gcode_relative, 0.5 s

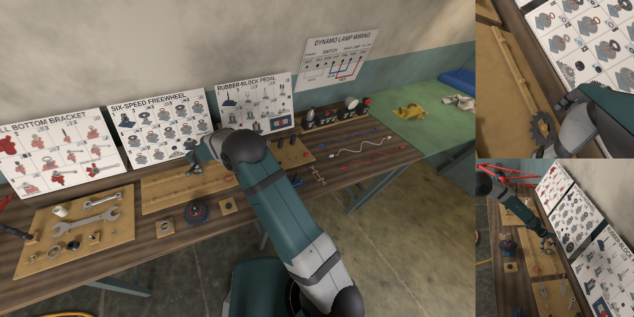R 561 448 50, 9 -6 -99, 66 75 2, 53, tips 15 0 124, 15 93 125, 6 43 74. Base. Camera 17 181 796, 64 7 -77, 10 -99 0

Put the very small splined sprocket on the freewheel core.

G91 G1 X7.7 Y2.7 Z-21.6 A-0.1 B0.0 C-0.1 S53.2
